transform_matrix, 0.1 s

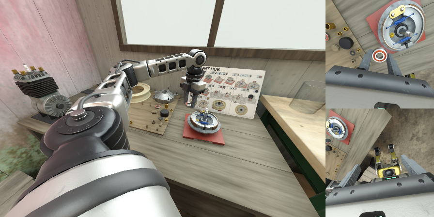R 340 25 488, 0 0 -100, 0 -100 0, 110. L 438 414 159, 0 0 -100, 7 -100 0, 39. Base. Head 60 35. Camera 85 76 449, 42 71 -57, 86 -51 0
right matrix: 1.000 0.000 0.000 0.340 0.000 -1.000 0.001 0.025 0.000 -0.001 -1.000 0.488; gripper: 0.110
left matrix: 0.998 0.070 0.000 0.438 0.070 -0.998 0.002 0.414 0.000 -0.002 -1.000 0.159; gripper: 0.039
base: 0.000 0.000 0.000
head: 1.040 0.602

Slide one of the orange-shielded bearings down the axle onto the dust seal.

left matrix: 0.972 0.234 -0.002 0.476 0.234 -0.972 0.003 0.382 -0.001 -0.004 -1.000 0.167; gripper: 0.000
head: 1.038 0.601
